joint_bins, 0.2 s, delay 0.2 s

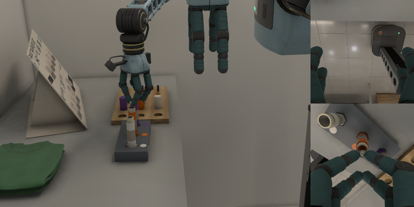R joints 85 27 -101 97 -96 78 -58, 448 -62 143, -1 0 -100, 64 -77 0, 7, tips 19 -11 131, 19 12 131, -19 7 131, -19 -6 130. L joints 114 97 -83 132 -70 115 -51, 292 361 377, 0 0 -100, 0 -100 0, 112, tips 19 66 131, 19 -66 131, -19 -66 131, -19 66 131. Torso joints 792. Base. Camera 362 1048 560, 3 -93 -37, -100 -2 -4

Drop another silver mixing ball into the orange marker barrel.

128 128 128 128 128 128 128 0 128 128 128 128 128 128 128 128 128 128 128 128 128 128 128 128 128 128 128 255 128 128 128 128 128 128 128 128 128 128 128 128 128 128 128 128
